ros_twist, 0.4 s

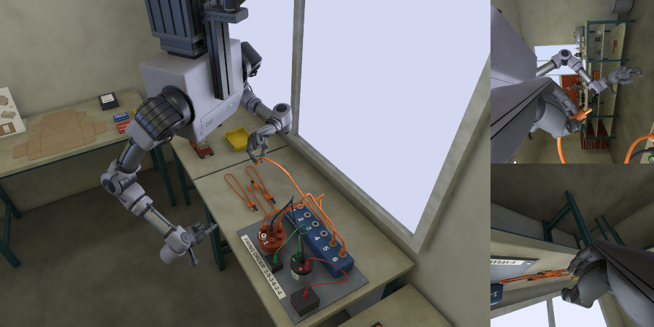R 46 -99 908, 33 94 7, -60 27 -76, 30, tips 15 24 124, 23 70 125, 5 70 125, -11 40 66, -27 38 60. L 164 87 1184, 44 -73 -52, 73 63 -27, 7, tips 14 -34 125, 21 -57 126, 5 -55 125, -12 -43 56, -28 -40 51. Base. Camera 693 -745 1983, -44 63 -64, 84 54 -6

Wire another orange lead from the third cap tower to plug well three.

right_twist: {linear: {x: 0.004, y: 0.014, z: 0.014}, angular: {x: 0.19, y: 0.26, z: -0.13}}
right_gripper: {position: 0.030}
right_thumb: {thumb_x: 0.000, thumb_y: 0.000, thumb_z: 0.000}
right_index: {index_x: 0.000, index_y: 0.000, index_z: 0.000}
right_middle: {middle_x: 0.000, middle_y: 0.000, middle_z: 0.000}
right_ring: {ring_x: 0.000, ring_y: 0.000, ring_z: 0.000}
right_little: {little_x: 0.000, little_y: 0.000, little_z: 0.000}
left_twist: {linear: {x: -0.003, y: 0.004, z: 0.016}, angular: {x: 0.00, y: -0.09, z: -0.15}}
left_gripper: {position: 0.000}
left_thumb: {thumb_x: 0.000, thumb_y: 0.000, thumb_z: 0.000}
left_index: {index_x: 0.000, index_y: 0.000, index_z: 0.000}
left_middle: {middle_x: 0.000, middle_y: 0.000, middle_z: 0.000}
left_ring: {ring_x: 0.000, ring_y: 0.000, ring_z: 0.000}
left_little: {little_x: 0.000, little_y: 0.000, little_z: 0.000}
cmd_vel: {linear: {x: 0.000, y: 0.000}, angular: {z: 0.000}}
